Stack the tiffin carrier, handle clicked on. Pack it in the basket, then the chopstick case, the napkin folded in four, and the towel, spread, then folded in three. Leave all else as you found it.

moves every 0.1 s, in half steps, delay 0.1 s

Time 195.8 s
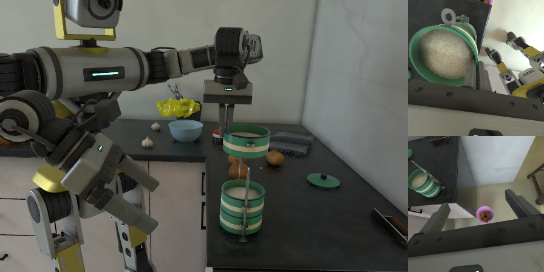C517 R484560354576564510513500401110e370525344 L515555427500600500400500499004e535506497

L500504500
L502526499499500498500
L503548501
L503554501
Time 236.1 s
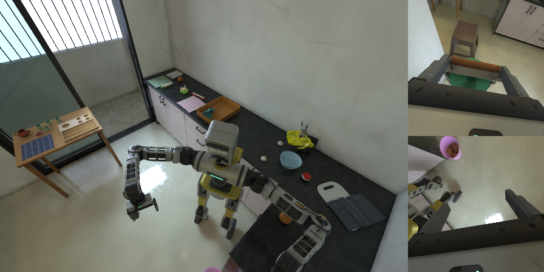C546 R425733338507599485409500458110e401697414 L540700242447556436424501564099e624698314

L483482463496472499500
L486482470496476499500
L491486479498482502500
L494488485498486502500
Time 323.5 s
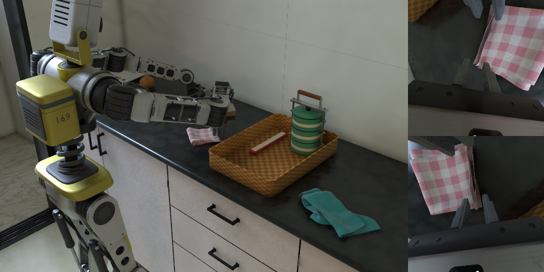C530 R512737670494597523598501522026e506673587 L508734692548586486413545481026e413666691

R506448501 L506446501
R502470500 L504468501
L500490500
R500500500
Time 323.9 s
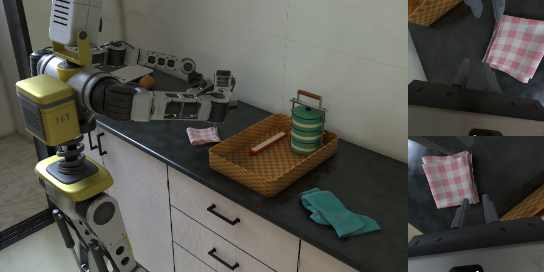C530 R514727670494597523598501522026e508669586 L509725692547587486412544481026e413660692

hold
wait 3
R500502500
hold
hold
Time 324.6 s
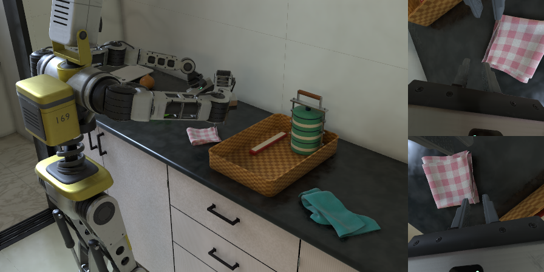C530 R514728670494597523598501522026e508669586 L509725692547587486412544481026e413660692

hold
R478510496500502500481 L481514494498500512481
R457522490 L461530491496502522500
R451532489500502500500e503512486 L455542490496502524500e503504496
R459536490500504500500 L459546490496502520500
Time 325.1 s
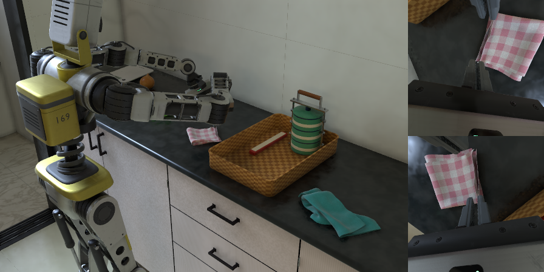C530 R509730669494597523598501521004e508670585 L504728691540590484409537481003e413661692

R479540494500502500500 L479544494
R498542498 L496544499500502498500
R512534502 L512534502503500486500
R520526504 L522524504504500478500
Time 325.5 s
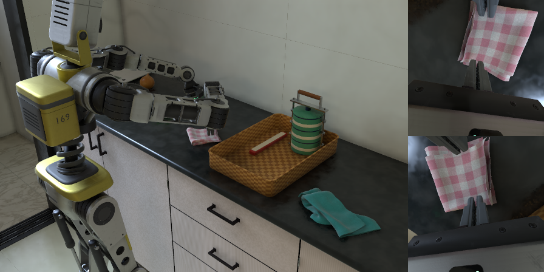C530 R504740668495597523598500520004e507675584 L500739690534592482407531481003e413666691

R524518504 L523518506504500478500
R524514504 L523514506504500480500
R523508506 L524508504504500480500
R521504506 L522502504503500482500
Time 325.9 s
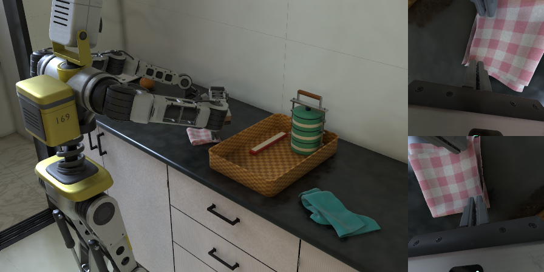C530 R509743669495597523598501520004e506676585 L504742691546587485412544482003e411669691

R514492503 L514492503
R504478501 L506480501500500500500
R494464499 L494464497498500512500
R482456497 L483456495496500520500e509456506
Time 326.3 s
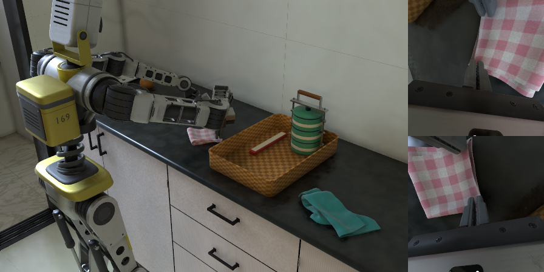C530 R512741670495597523598500520004e506675586 L507741692553584486415550483003e411670691

R478454496 L476456496496500524500
R478460496 L476460496496500524500
R486476497 L487474495497500514500
hold
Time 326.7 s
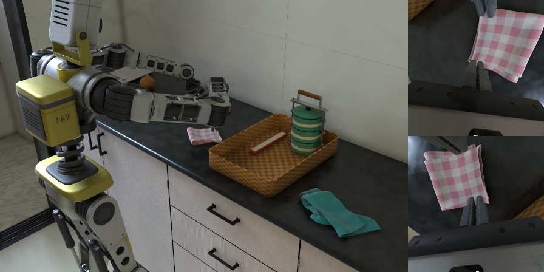C530 R507732669495597523598500520004e508671584 L503732691539591483408536482003e413661692

R500500500 L500502502500500502500
L500502502
hold
R496500499500500500540 L496500499500500502540
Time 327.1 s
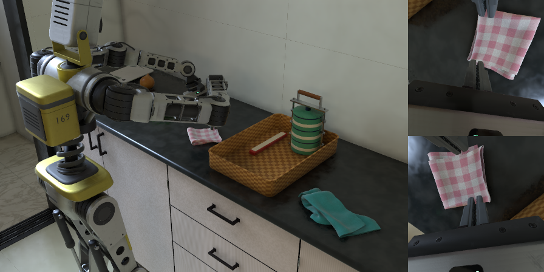C530 R507731669495597523598500520004e508671584 L502730691537592483408533481003e413661691

R476496496500500500540 L478498496498500510540
R455494490500500500526e506492491 L455494491496500522528
R436490486 L433492487494500531500
R426488484 L424490484491500537500
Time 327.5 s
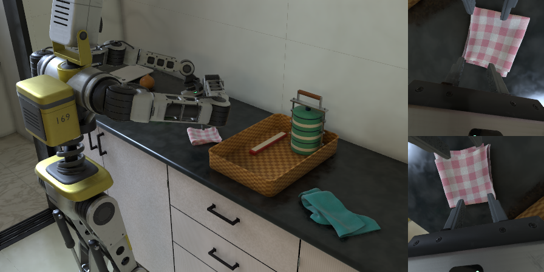C530 R502730668495597523598500520045e509670583 L497730690529594482405525481046e412659693

R434490485 L432492485492500533500
R451494489 L449492488493500525500
R472498495 L473496493497500514500
hold
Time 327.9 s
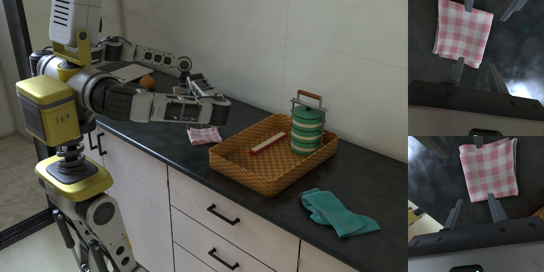C530 R487728665495597523598500520045e509670582 L483728687506597476402501480046e410656695

R500500500 L498500500
hold
hold
R502522498500502500500 L504524503500502500500e514510490
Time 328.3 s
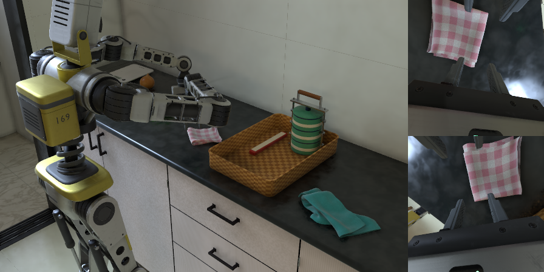C530 R487728664495597523598500520045e509670582 L482728686505597476402500480046e410656695

R502544498 L506546503500504502500e518522481
R503550496500502500500 L504550501500504502500
R502542498 L504542503
R500536498500502500500 L502536502
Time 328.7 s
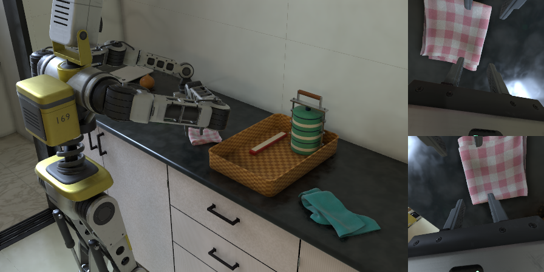C530 R488737664495597523598500518045e508674582 L483736687503597476402499482046e413660692

R500532500 L502534500
R500530500 L502532500
R500528500 L500528500500502500500
R500518500 L498516500
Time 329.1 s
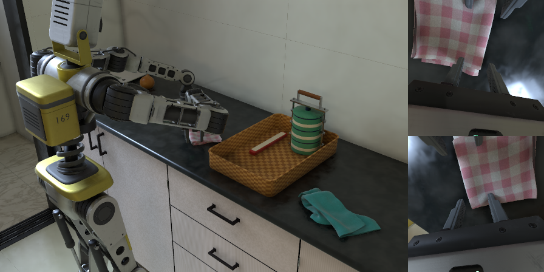C530 R488743664495597523598500518045e507677582 L483744687504597476402499483046e414665689

L500506500
hold
hold
R500502500500500500460 L498502500500500500460
